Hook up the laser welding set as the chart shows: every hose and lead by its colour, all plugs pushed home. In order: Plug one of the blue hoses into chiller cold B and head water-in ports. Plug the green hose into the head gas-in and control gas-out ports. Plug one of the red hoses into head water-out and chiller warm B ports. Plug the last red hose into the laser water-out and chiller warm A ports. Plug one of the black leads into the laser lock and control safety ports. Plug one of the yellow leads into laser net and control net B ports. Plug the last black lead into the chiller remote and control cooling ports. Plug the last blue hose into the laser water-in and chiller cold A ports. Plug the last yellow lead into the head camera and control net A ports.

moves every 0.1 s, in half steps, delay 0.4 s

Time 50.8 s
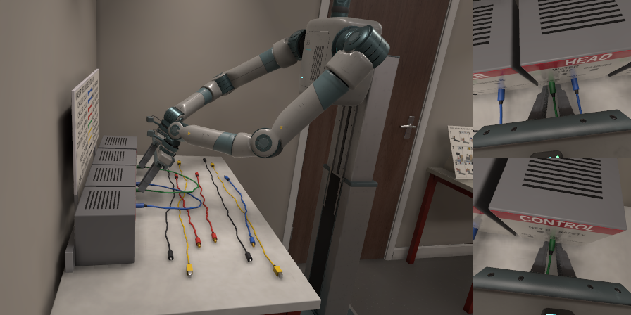C518 R406643637451587488477500597021e490548703 L421643572452587488476500597021e534579549

hold
hold
R519470503500508500500 L518472501500492500500
R534444507500516500500e502482526 L534444498500484500500e514510500
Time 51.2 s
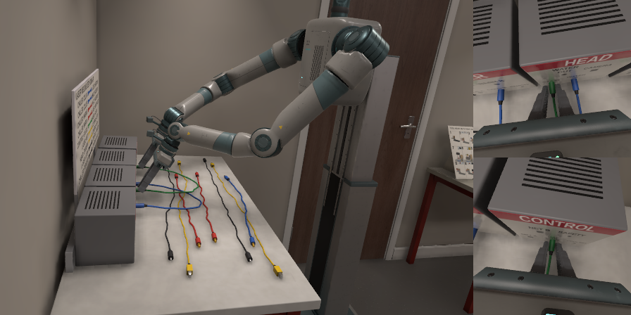C518 R406643636451587488477500597021e490548703 L421643572452587488476500597021e534578550

R548430508500528500500e505482530 L554426483500472500500
R554432507500538502500 L568424457500462500500
R555450501500546500500 L576440433500456500500
R550466498500550500500 L575454413500452500500
R546478497500550500500 L575464403498450500500
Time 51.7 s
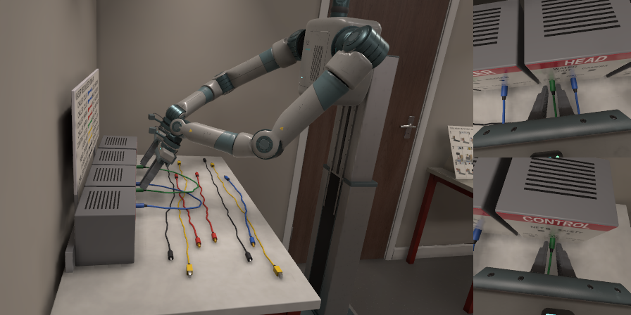C518 R409637637451587492484500599021e490546707 L425637571453587485469500595021e536581549

R544484495500550500500 L575468399498450500500
R546484495502550500500 L577470400498450500500
R548486494502550500500e495522458 L577474400500450498500e528516483
R548484496502550500500 L577478400500450498500e525512482
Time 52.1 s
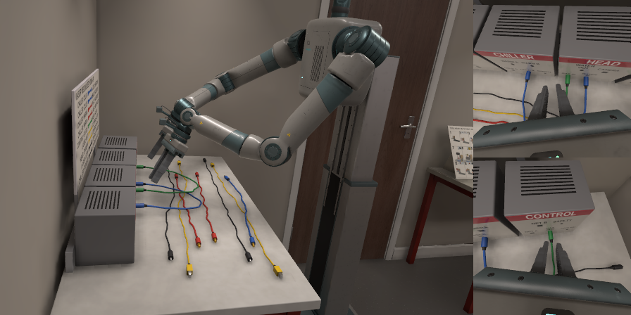C518 R418630638450587505510500600021e491548706 L437628560458587474446499584021e544586547

R546484495500550502500 L577484398500450498500e525512480
R546484495500550502500 L575492401498450500500
R548486494500550500500 L577500400498450500500
R550486496502550500500 L577510402498452498500
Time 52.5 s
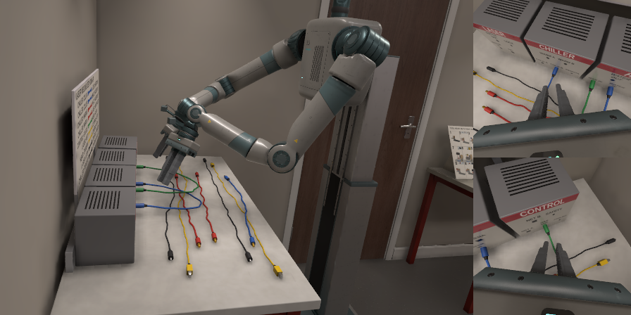C518 R425628637454587518537500593021e491552700 L449624544466587464426499567021e550589545

R550486496502550500500 L577516402500452498500
R550484494502550500500 L577522402500452498500
R548484494500550500500 L575524403498450500500e525510478
R549484492500550500500 L578528404498450500500
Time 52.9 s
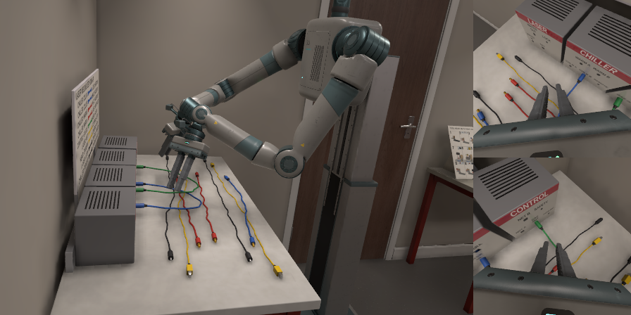C518 R432626636460587530561501579021e491557694 L460623528477587456410499544021e555592542

R547488492500550500500e501520455 L576528407498452500500
R545502493502550500500 L571532413500452500500
R540522496502548500500 L563536425500454500500
R530550497502542500500 L544540448500458500500
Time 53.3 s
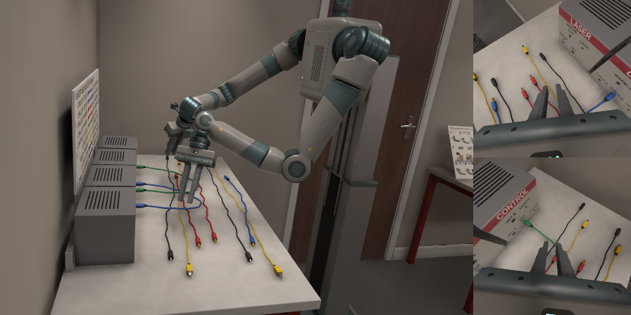C518 R440624636470587540581500559021e492561687 L473628513491587451402500518021e560594539

R520570499500536500500 L527540469500464498500
R512576500500528500500 L514536488500472498500
R508570499500522500500 L508530497500478500500
R504548499e506512477 L506520501
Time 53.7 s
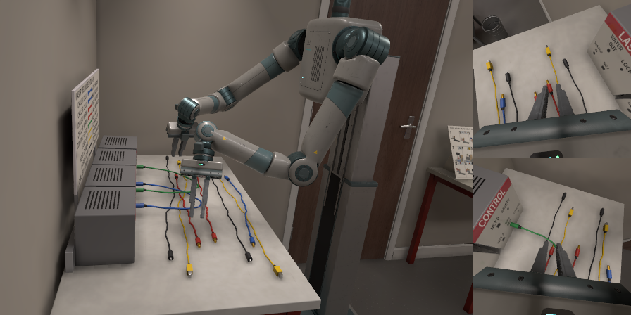C518 R446627635483587547594500535021e494565680 L483634500503587451400500493021e563595537

hold
hold
hold
hold
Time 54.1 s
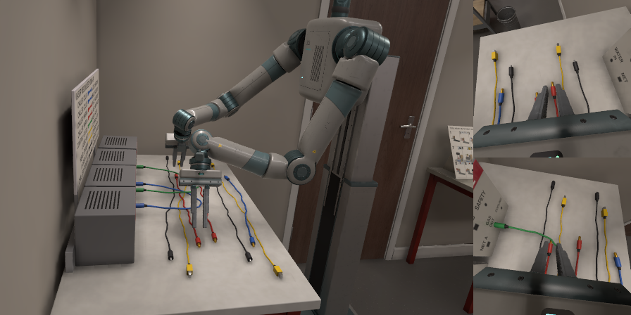C518 R447638635490586549598499521021e497570675 L484639499511587452402500479021e561594540

hold
hold
hold
R501512494 L500512500
R502526489 L498526500
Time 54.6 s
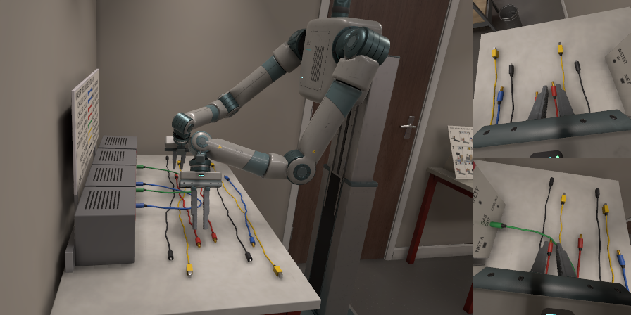C518 R447640635490587549598500521021e497570675 L484640499511587452402500478021e561594540

R501538484 L496538501
R501542484500498502500 L496542501
R500542490 L498542500
R503538493 L500538502
R502524498 L502526502
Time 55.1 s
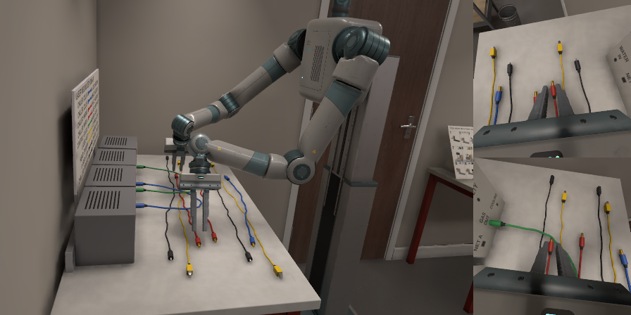C518 R447643633490587549598500521021e497571672 L484643499511587452402500478021e561594540

R502512500
hold
hold
hold
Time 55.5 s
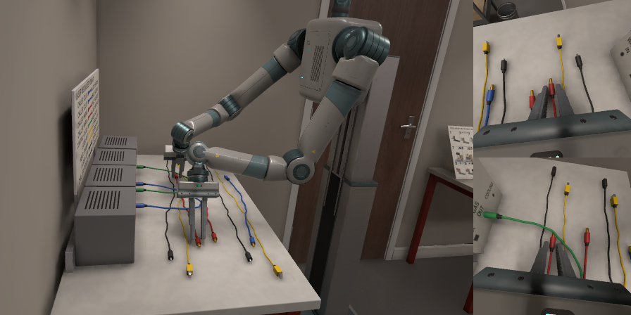C518 R447649632489586549598500521021e499573669 L483649499511587451402500478021e561594541

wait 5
R498498512
R496498523
R496498523
hold
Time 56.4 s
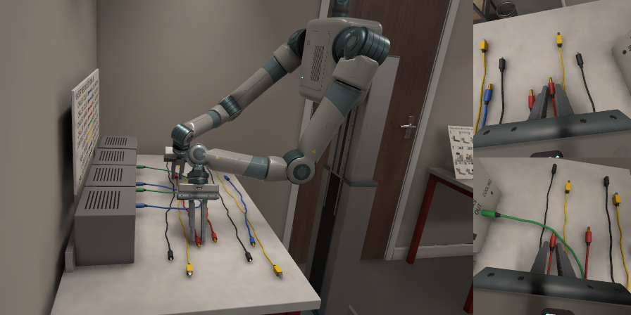C518 R447650632489586549598500522021e499573669 L483650499511587452402500478021e561594541

hold
R502498502
hold
hold
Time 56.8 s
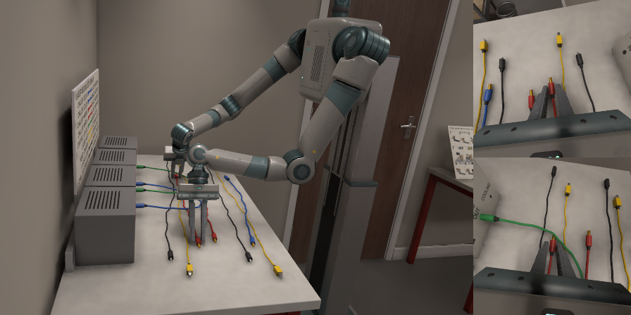C518 R446650635489586549598500522021e499573672 L483650499511587452402500478021e561594541

R502498500500500500480 L502498500500500500479
hold
hold
R502496500
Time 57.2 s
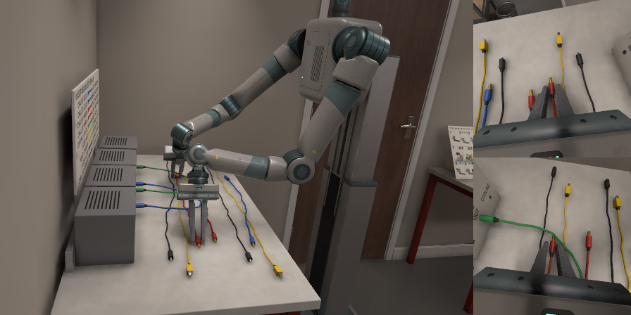C518 R446650635489586549598500522021e499573672 L483650499511587452402500478021e561594541

hold
hold
hold
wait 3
L502500502
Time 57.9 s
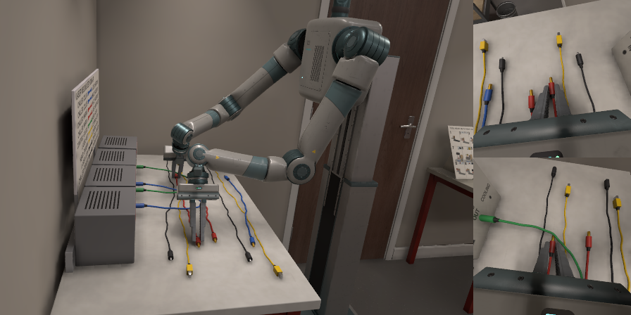C518 R446650635489586549598500522015e499573672 L483650499511587452402500478014e561594541

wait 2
R507496479e493496483 L501466504500506500500e501498492
R512486460 L499432508500512500500e502500489
R516454447500494500500 L500402510500516500500e502500488
R516418449500486500500 L500390512500518500500e495498505
R514384461500478500500 L498396512500518500500e488496528
R510370472500472498500 L493408517498520498500e483494547
R498378476500464498500 L484424525498528498500e486494539
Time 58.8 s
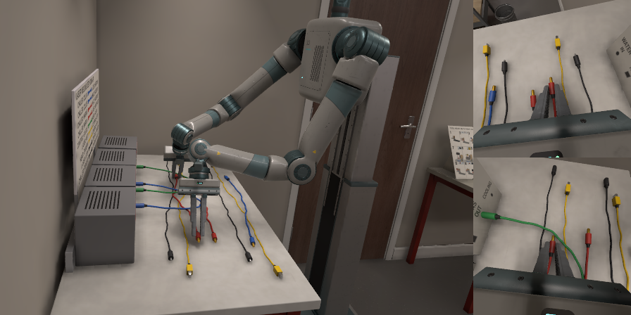C518 R447648630489586549598500522015e498572669 L483642500508587451401500483014e562595540

R489398469502458498500 L473438531498538498500
R480426463502454500500 L463452534498544500500
R475446456502452500500e467462499 L457462537500548500500
R470464454500450500500e469464499 L454470540500550500500
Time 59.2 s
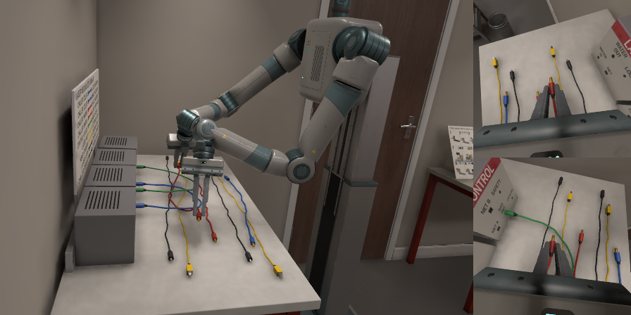C518 R449629624481587546593501536015e494567672 L482627503502587450400500495014e561594545

R470472454500452500500e473466498 L452474544500550500500
R470478452500452498500e478470500 L453476546500550500500
R470480450500450500500e477472498 L455478546500550500500
R471484448500450500500e480474499 L456480542502548502500
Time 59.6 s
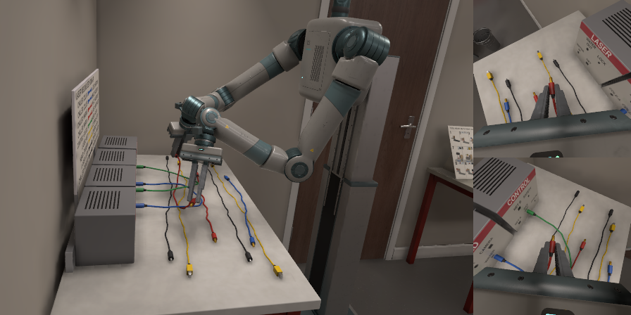C518 R444619618470586540580500560015e489561673 L475620509490586451402500521014e561594544

R471488444498450500500e482476499 L460484539502546502500
R474494441498450500500e483476497 L463488536502542500500
R474498437498448500500e485478494 L467492534500538500500
R475504435500448500500 L471494531500534500500
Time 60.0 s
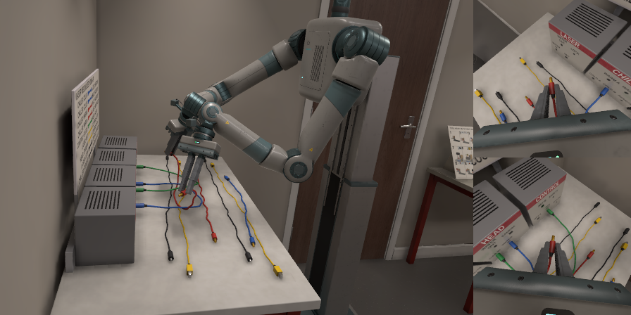C518 R439616610460586531561500579015e485557672 L467617516477586455412501547014e560594542

R477506433500448500500 L474498529500530500500
R477508431500450500500 L474500527500528502500
R479510431498450500500 L476500524500528502500
R479512431498448498500 L476502526502528502500
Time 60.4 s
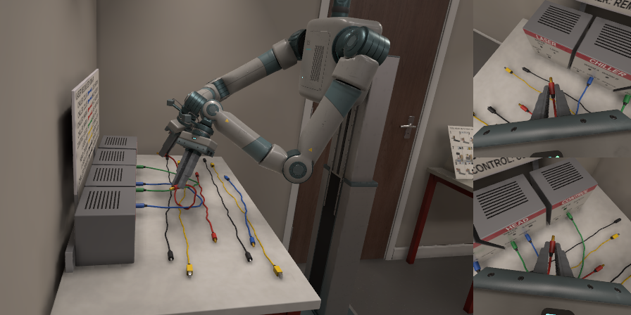C518 R434616600453586518536500593015e482553672 L461615522468587462424501565014e560594539

R479514434498450500500 L474502529502530500500
R481522444498454500500 L469502533500536500500
R483534458500460500500e495494493 L462504541500544500500
R484542474500468500500e499498496 L459504545500548500500
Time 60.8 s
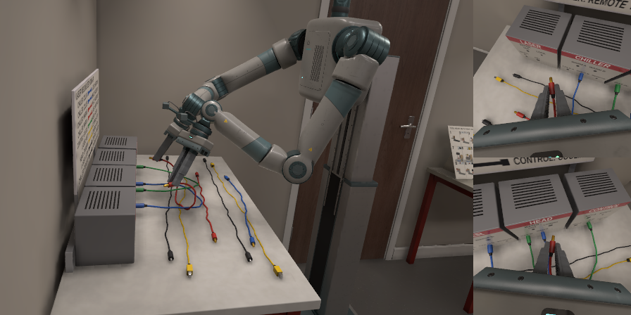C518 R430618589450587505508500600015e481551669 L457616526462586468436500577014e559593537

R485544484498476500500e502502498 L457504546502548500500
R489538492498482500500 L464502538502542502500
R493530497498488500500 L473502531502534502500
R498518498500492500500 L485500521500522502500
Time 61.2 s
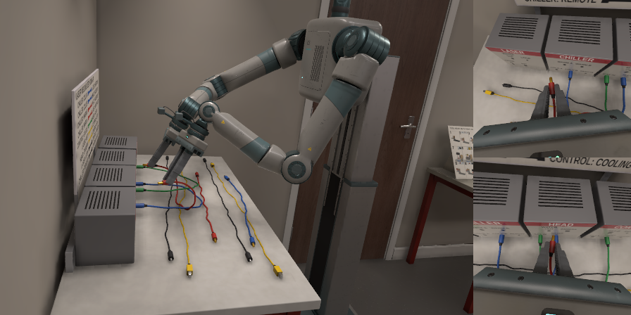C518 R427623582451587493485500599015e480550668 L451617532456587477454501589014e557592534

hold
L499498504500504500500
hold
hold
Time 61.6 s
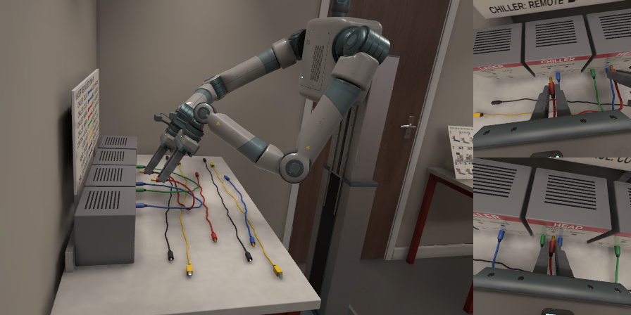C518 R425629581452587488476500597015e481551669 L445617537452587487474500596014e555591530

hold
R493498497
R485498494
R479498493
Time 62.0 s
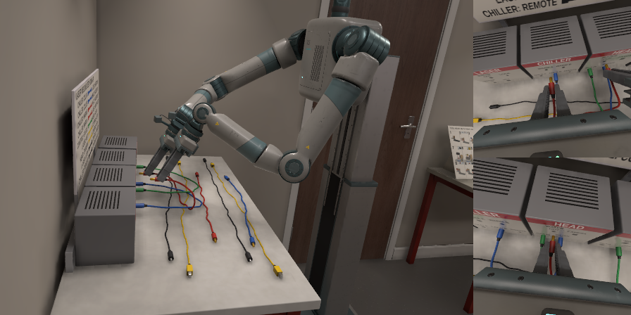C518 R425630581452587488476500597015e481551668 L445617538451587488475500597014e555591530

R477498494
R477496494
R479496493
R477496496
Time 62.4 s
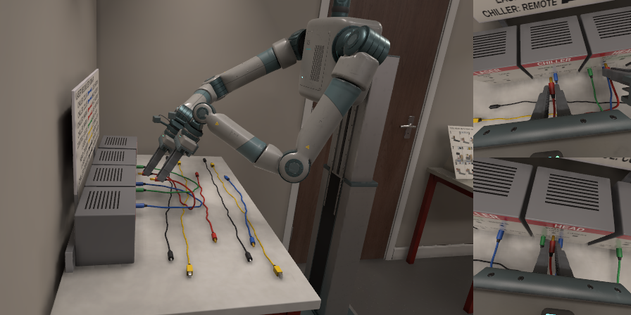C518 R423630580452587488476500597015e481551667 L445617538452587488475500597014e555591530

R475496494
R479496495
R479496495
hold
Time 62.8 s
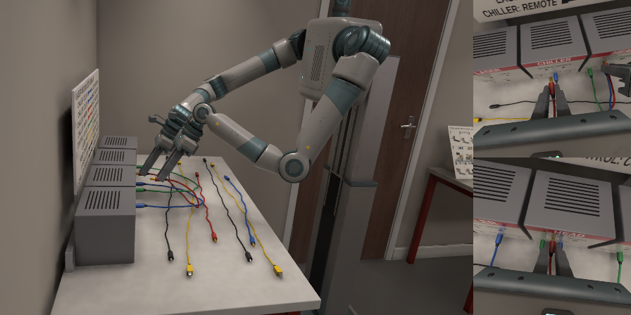C518 R420630579452587488475500597015e480550665 L445617538451587488475500597014e555591530

hold
hold
hold
hold
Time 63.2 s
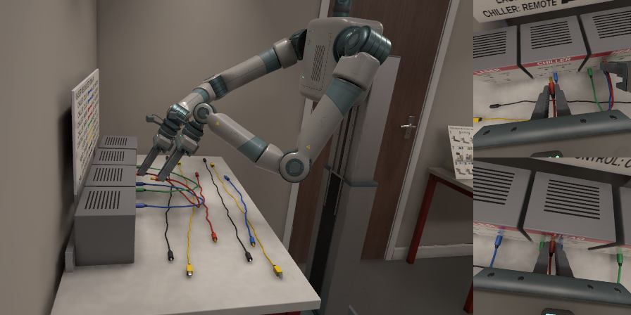C518 R419630579453587488475500597015e480550664 L445617538451587488475500597014e555591530

R496496501
R504496501
R507496503
hold
hold
